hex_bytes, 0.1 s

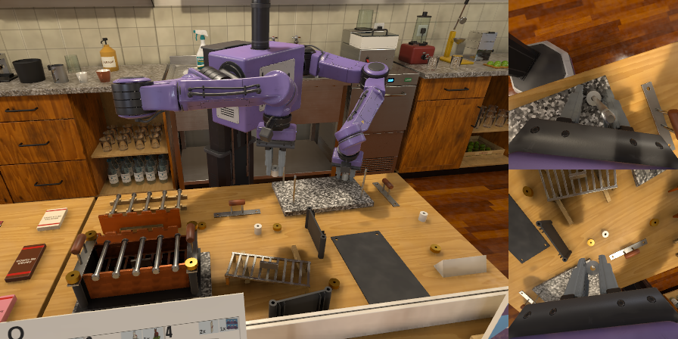R 54 426 750, -1 100 -3, -99 0 16, 21. L 326 599 1014, 15 90 42, 94 0 -34, 35. Base. Camera 636, 0 49 87, 100 0 0

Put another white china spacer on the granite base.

6FB7F97F47E387295AFFF84A80576E800800800A07800800800
